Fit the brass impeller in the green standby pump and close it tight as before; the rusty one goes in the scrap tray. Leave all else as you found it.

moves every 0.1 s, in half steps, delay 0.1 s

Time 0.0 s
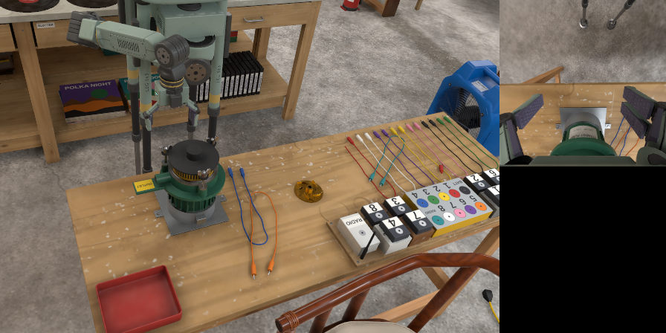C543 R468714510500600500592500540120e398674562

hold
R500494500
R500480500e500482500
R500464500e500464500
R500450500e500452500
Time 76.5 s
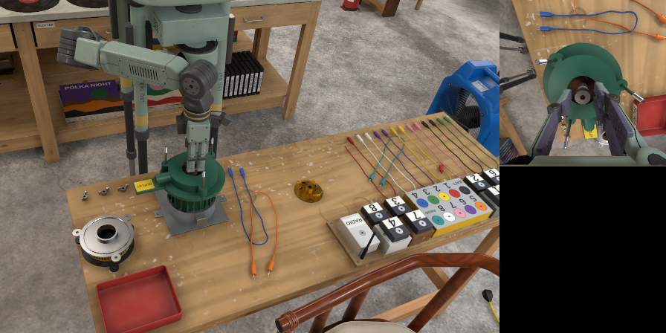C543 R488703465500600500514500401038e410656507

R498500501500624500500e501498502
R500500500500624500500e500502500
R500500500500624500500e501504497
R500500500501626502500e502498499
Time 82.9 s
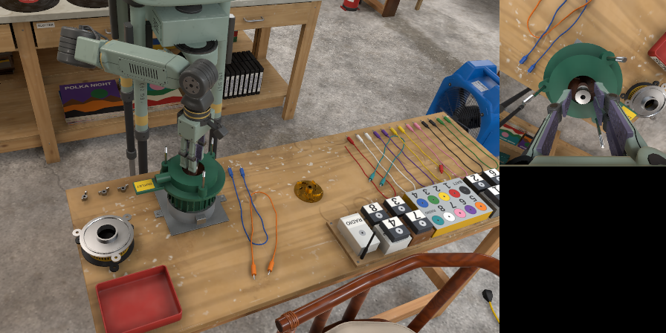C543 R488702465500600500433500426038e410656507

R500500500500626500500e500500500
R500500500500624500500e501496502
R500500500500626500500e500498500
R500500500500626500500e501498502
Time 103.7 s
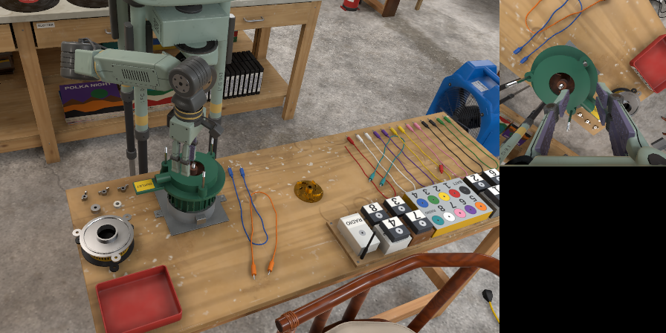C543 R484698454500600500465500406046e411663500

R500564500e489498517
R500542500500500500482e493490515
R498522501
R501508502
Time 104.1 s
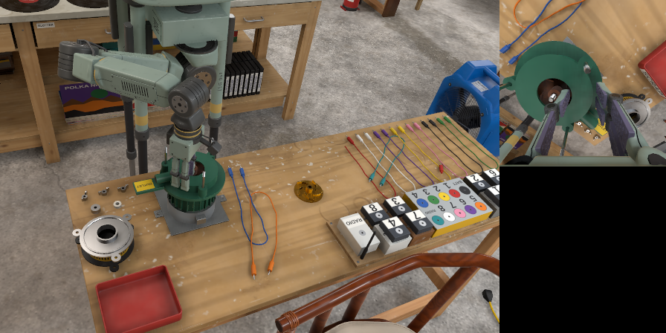C543 R484708454500600501465500406038e410663502

R501502502
hold
hold
R500476500500500500493
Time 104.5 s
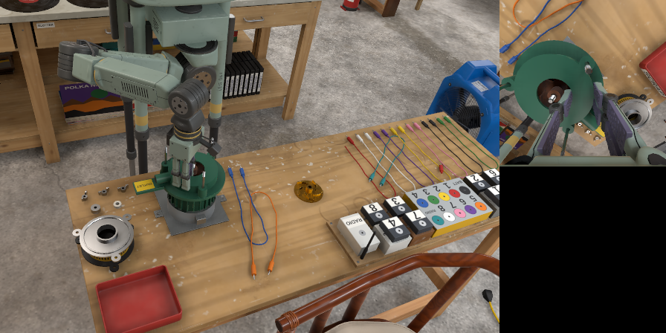C543 R484708454500600501465500406034e410663502

R500450500500500500504
R500424500
R500414500
R500404500
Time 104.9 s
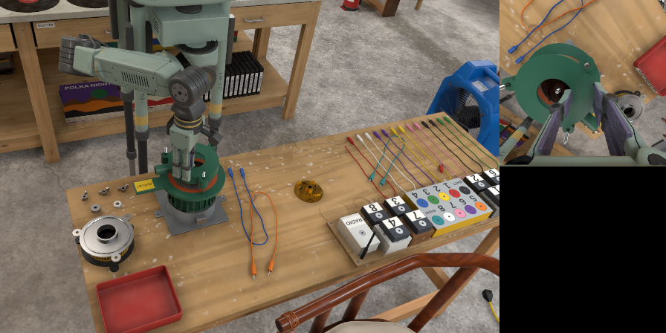C543 R484696454500600500465500406034e412658503

R493406494e518474495
R465428470500498500500e508494493
R429452444
R408482426500498500500
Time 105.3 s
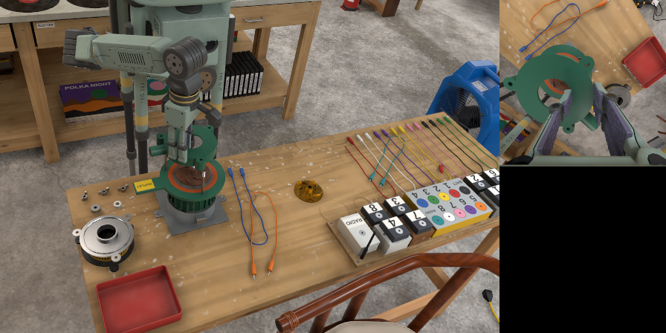C543 R480681450500600500466500406034e414654502

R399502421500496500500e493510503
R396516418e494512500
R393526417500498500500e498502501
R401542420500496500500e499504498
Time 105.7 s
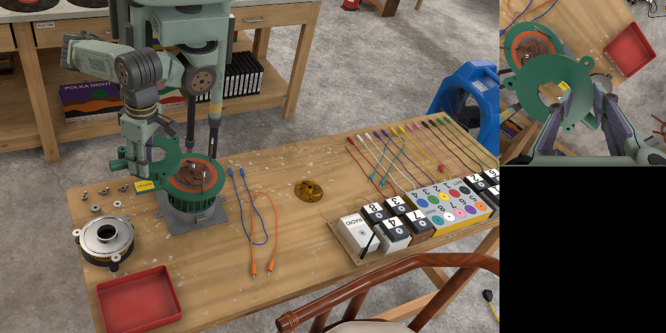C543 R457683432501600500468501405034e413657502

R405560425e498518490
R418584437499496503500e491542486
R433604447e488552485
R452618463500496500500
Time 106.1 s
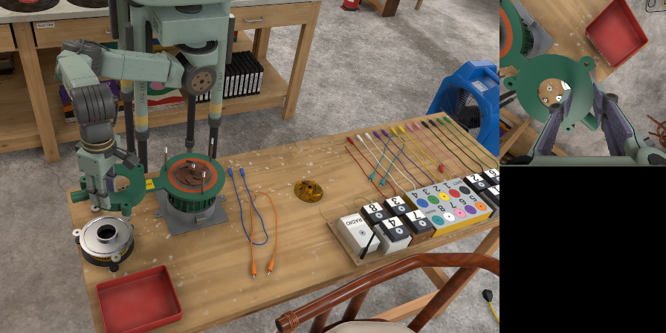C543 R440699418500600500471500404034e411664500

R469624475
R485618489500496500500
R494602496
R498570501
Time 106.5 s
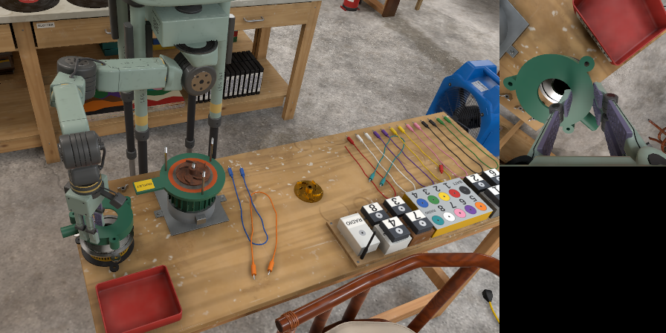C543 R435720414500600500473500404034e408673499

R501542502
R501520502
R500510500502500499512
hold
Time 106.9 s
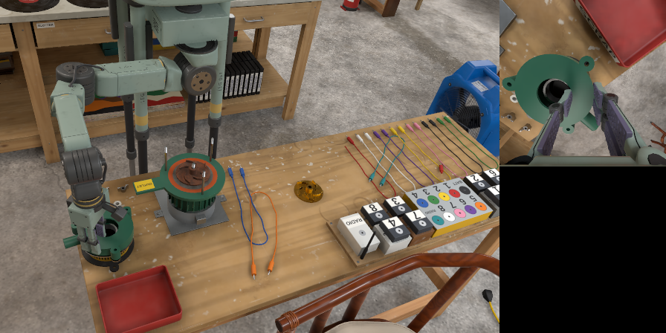C543 R435729415500600501473501404034e407679499

R501502497
R499500498
R499500498
hold
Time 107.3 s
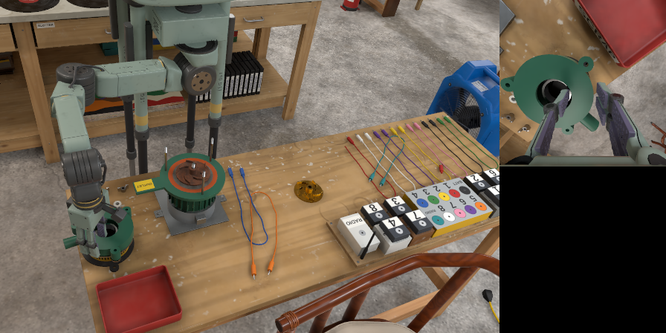C543 R435729414500600500473500404046e407679499

hold
R500468500
R503434501498500501492
R509400507
R518390519
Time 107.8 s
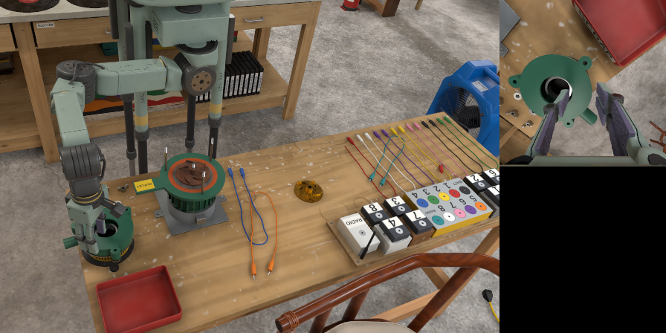C543 R435720414500600499473499404045e408673500

R534386534
R551394549
R567418564
R580438576
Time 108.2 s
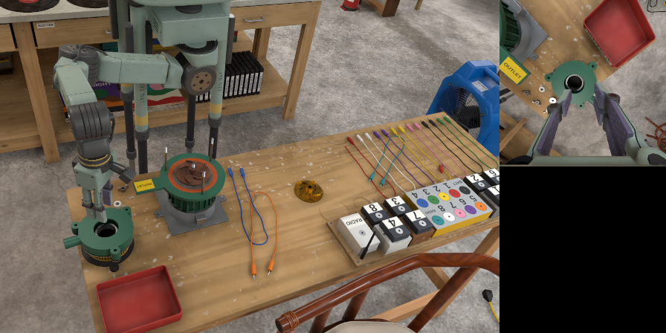C543 R443698422500600499473499404038e410662503

R587460582
R593468587
R594476588
R594478590504500499500e504486505
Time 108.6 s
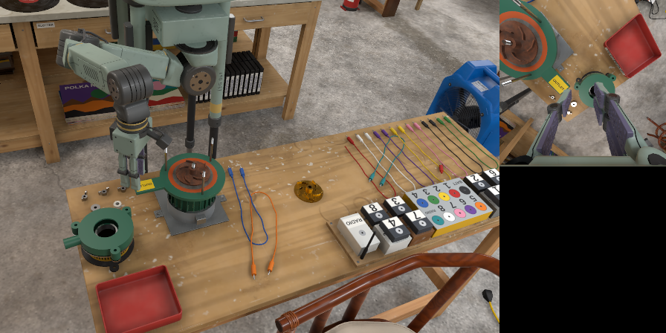C543 R459690437499600499473498404038e409657507

R594480588e509490495
R591482587e511496485
R585500581
R574522570
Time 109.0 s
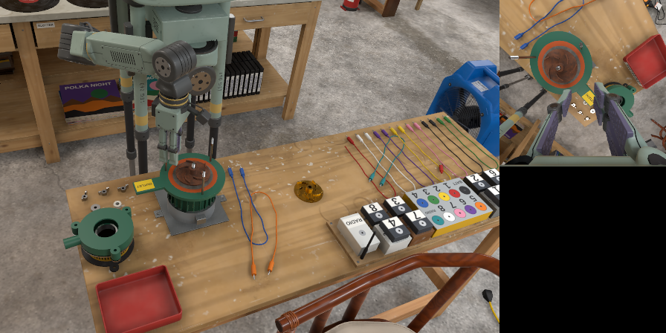C543 R478686455499600499473499404038e411654507

R547552544
R522572517
R505582502
R500576500
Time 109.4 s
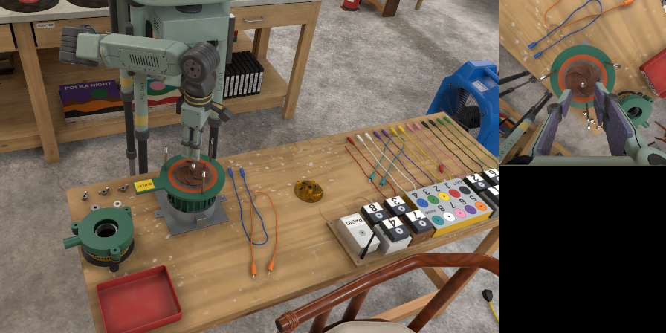C543 R488696465499600500473500404038e410658505

R500560500
R500540500500500500476
R500520500
R500508500
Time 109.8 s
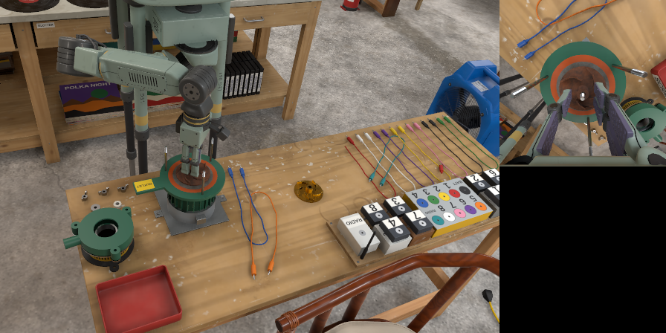C543 R488707465500600500473500404038e409661505

hold
R500500500
hold
hold
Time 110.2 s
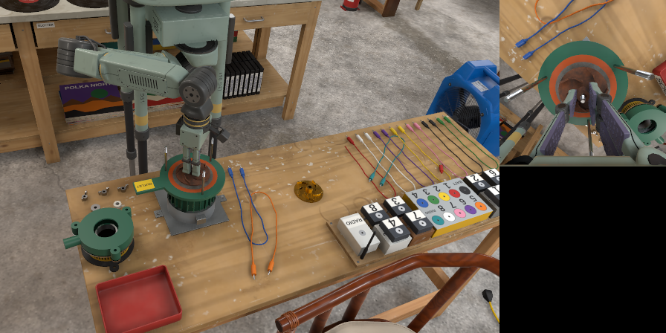C543 R488708465500600500473500404020e409662505

R500500500500500500493
R500500500500500500504
hold
hold
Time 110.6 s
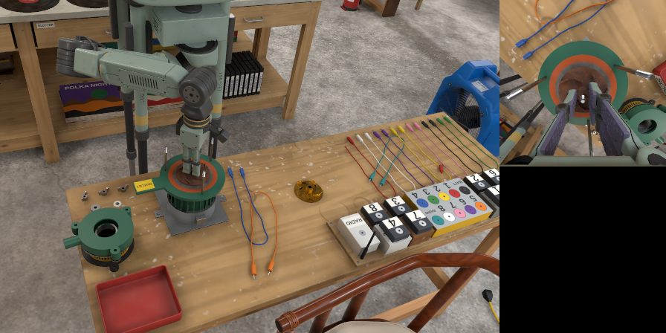C543 R488708465500600500473500404020e409662505

R500478500
R500454500
R500430500
R500418500
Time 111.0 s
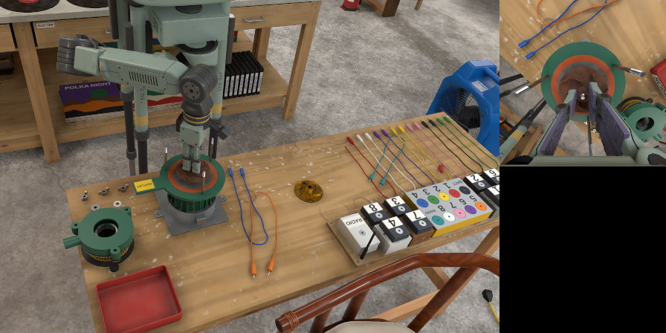C543 R488702465500600500473500404020e410659505

R500412500e516470498
R499418492e518478491
R489438459e519488482
R478462421
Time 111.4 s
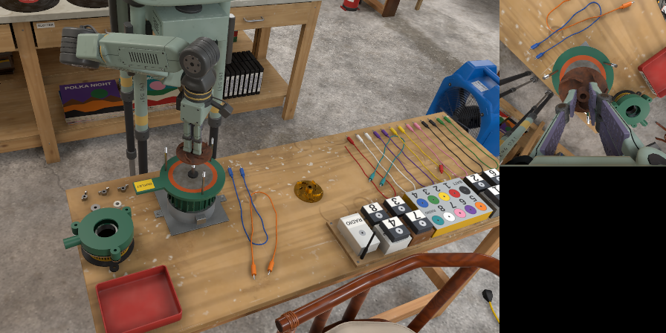C543 R488687464500600500473500404020e412654505

R468492394
R467514384
R464524379
R464526377
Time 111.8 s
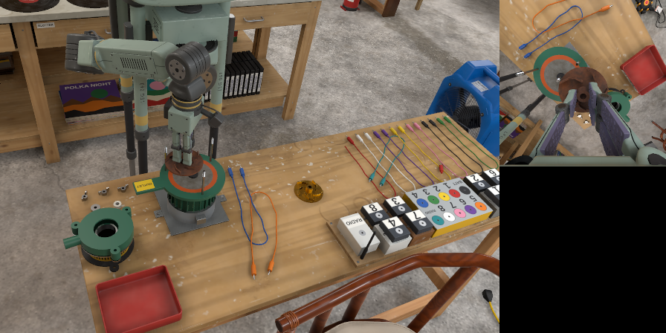C543 R482684442500600501473501404020e419656495

R464526379
R464526379
R465530381
R466536382
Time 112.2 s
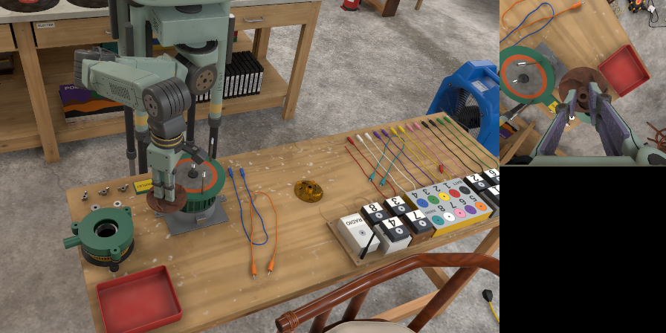C543 R475688420500600501473501404020e425659487

R467548386
R469562390
R473582406
R476598421
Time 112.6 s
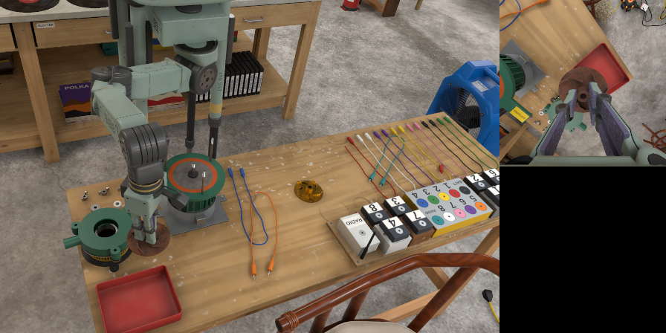C543 R469698397501600501473502404020e437664476

R482610443
R489616459
R493602477
R498582488
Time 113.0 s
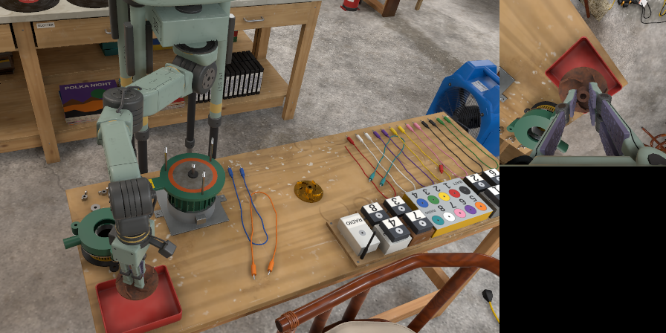C543 R465719384500600501473501404020e444675470

R499546496
hold
hold
hold
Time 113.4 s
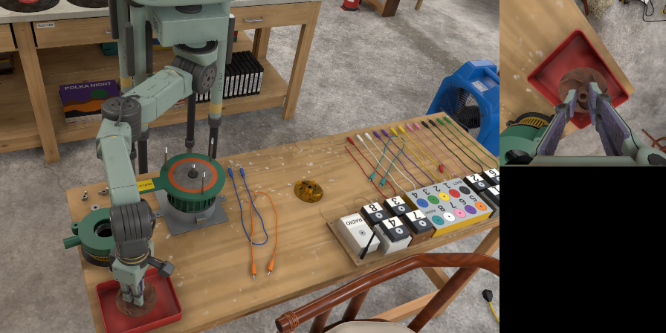C543 R465730383500600500473500404020e442681470

hold
R500510500
R500522500
R500536500
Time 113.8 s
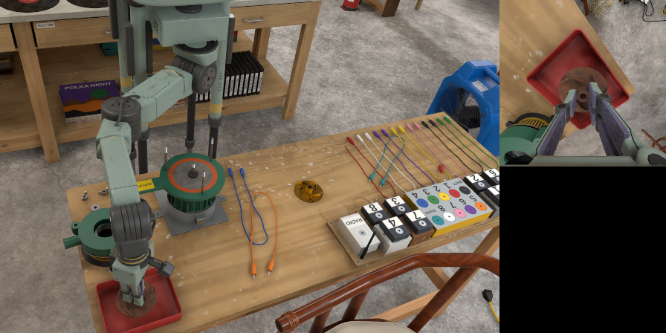C543 R465733383500600500473500404020e442682470

R500538500
R500536500
R501528502
R500516500
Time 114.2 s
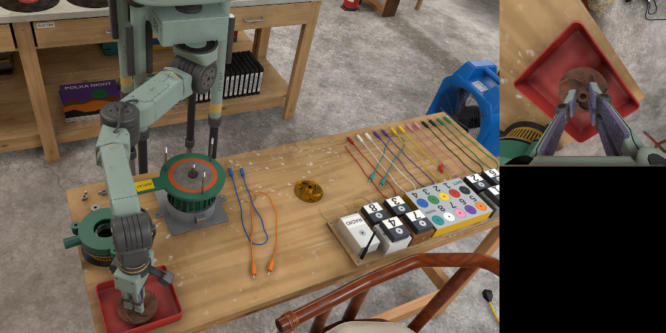C543 R465740383500600500473500404020e441685470

R500506500500500500518
R500504500
hold
hold
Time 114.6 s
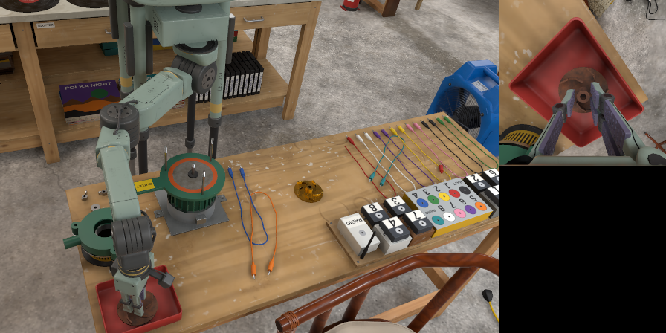C543 R465741383500600500473500404034e441686470

hold
hold
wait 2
R500468500
R507440506
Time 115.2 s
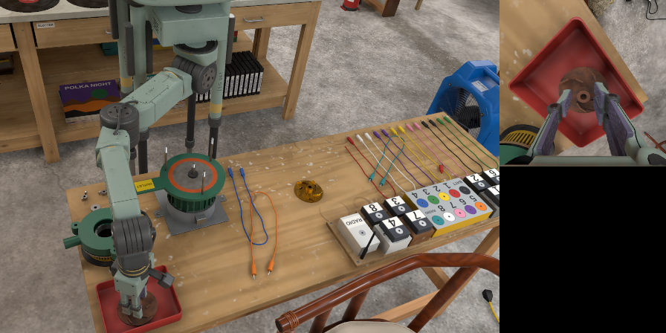C543 R465741383500600500473500404038e441686470

R533430530
R563450559
R586472579
R596490590
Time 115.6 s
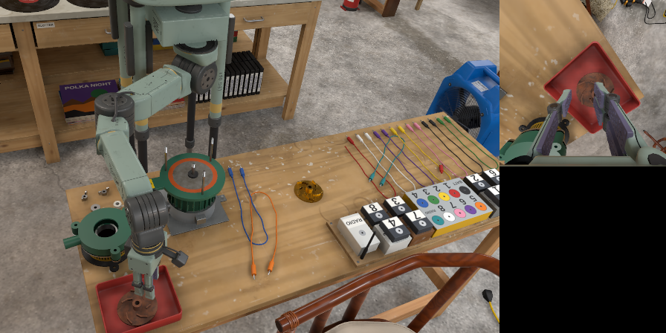C543 R473729391500600500473500404038e438680472

R598500593
R600502594
R600500593
R602500594
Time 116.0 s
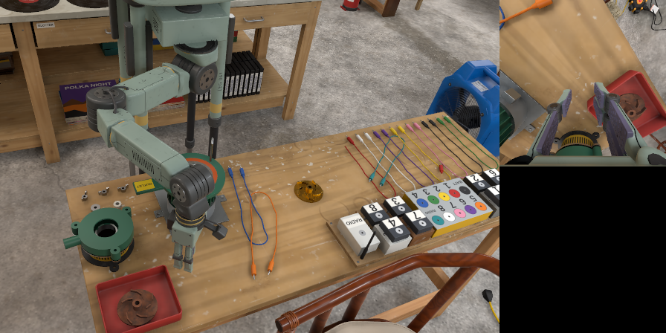C543 R496728412499600499473499404038e432678476

R600500594
R600502593e521500488
R602502594e531502482
R599502591
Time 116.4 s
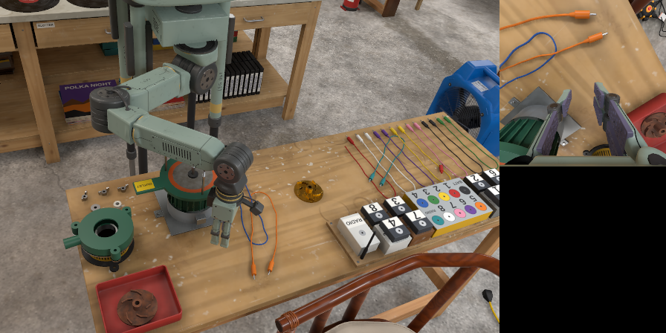C543 R513728429499600499473499404038e435677474

R602500594
R600500593
R600500594
R600502594
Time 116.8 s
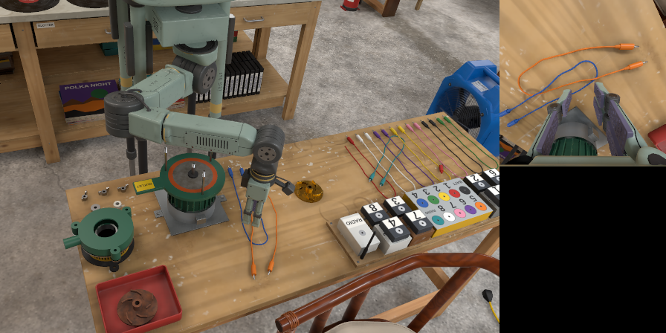C543 R534729448499600500473500404038e445675470

R600502593
R600500593
R600500593
R597502591e602496487
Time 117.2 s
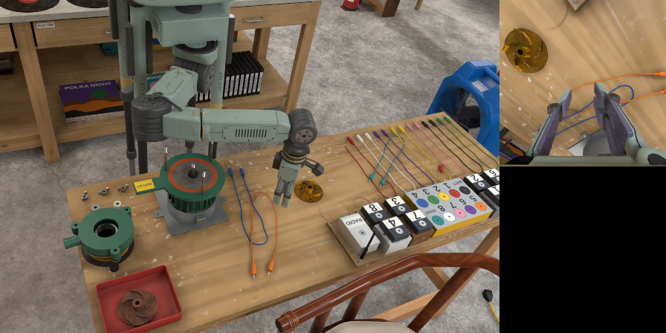C543 R557729470500600500473500404038e467672464

R597502591
R593506587
R574524570
R551540549
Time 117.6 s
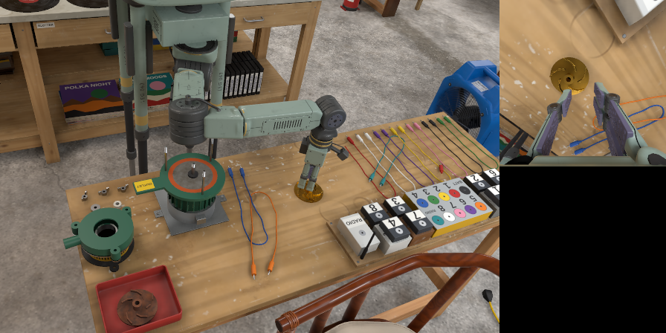C543 R575731487499600500473500404038e488671464

R524532523
R508514505
hold
hold
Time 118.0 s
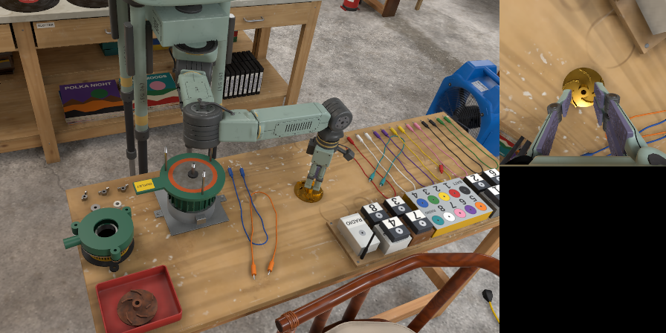C543 R579735490500600500473500404038e492673464

hold
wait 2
R494512502
R490524502
R492534501
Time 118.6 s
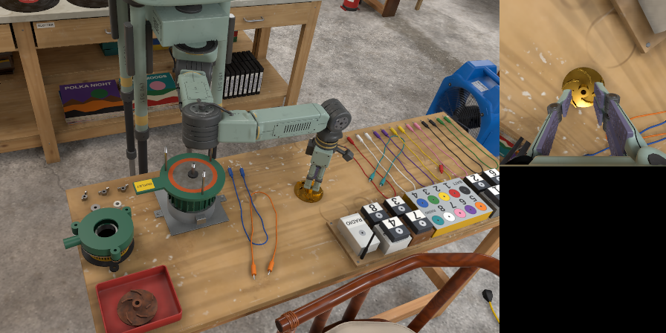C543 R577737490500600500473500404038e491674463

R497532499500500500476
R500524500
hold
hold
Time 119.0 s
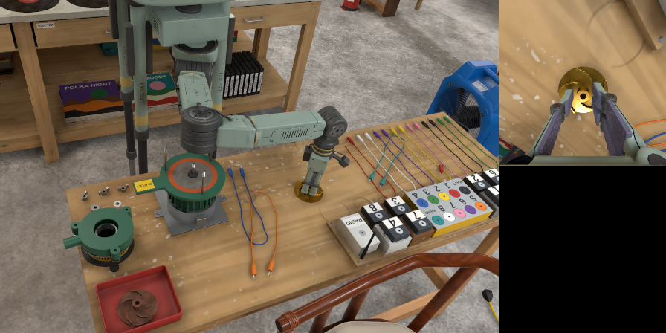C543 R577742490500600501473500404024e491676463

hold
hold
R500478500
R500452500498500501493
